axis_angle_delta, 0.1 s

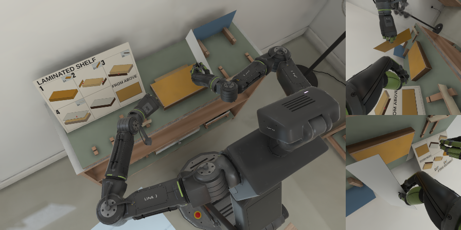R 488 -51 238, 89 -44 -14, 31 79 -53, 0, tips 15 41 124, 24 51 126, 5 52 125, -10 43 56, -22 41 51. L 455 217 167, 51 -18 -84, -9 96 -26, 0, tips 16 -42 124, 24 -50 125, 6 -49 125, -10 -40 62, -21 -40 56. Base. Camera 24 417 1222, 30 -23 -93, -50 -86 5

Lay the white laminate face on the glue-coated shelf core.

right position: -1.0 1.5 -0.9; rotation: -0.63 0.02 0.78 11.2; thumb: 0.1 1.7 -0.7; index: -0.2 -1.0 -0.4; middle: 0.0 -0.7 -0.4; ring: 0.0 0.0 0.0; little: 0.0 0.0 0.0
left position: 0.0 0.0 0.0; gripper: 0.0; thumb: 0.0 -0.2 -0.1; index: -0.1 0.2 -0.1; middle: 0.0 0.1 -0.1; ring: 0.0 0.0 -0.1; little: 0.0 0.0 -0.2
base: 0.0 0.0 0.0
